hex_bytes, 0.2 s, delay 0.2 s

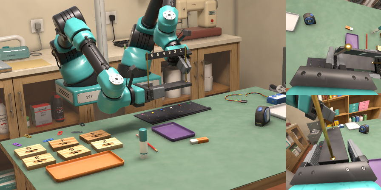R 23 470 1720, 87 -1 49, 49 -1 -87, 76. L 146 409 1786, 39 61 -69, -87 0 -49, 5. Camera 1401, -1 27 96, 100 5 0

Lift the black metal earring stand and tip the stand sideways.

800800800800800800780800800800800800800FFF
